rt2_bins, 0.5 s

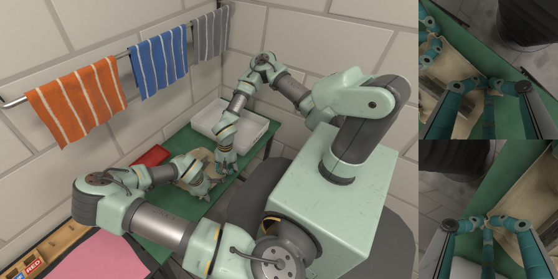R 372 -120 832, -5 0 -100, 100 7 -5, 9, tips 0 -15 144, 11 5 143, -9 5 143. L 373 21 842, 0 -28 -96, -91 40 -11, 1, tips 0 9 143, 7 -3 142, -8 -3 142. Base. Camera 49 362 1625, 45 -53 -72, -78 -62 -3

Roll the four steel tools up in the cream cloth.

0 130 129 128 128 128 128 255 128 141 121 113 120 118 142 120 119 128 128 128 128 128 128 210 128 128 128 128 128 128 128 128 128 128 128 128
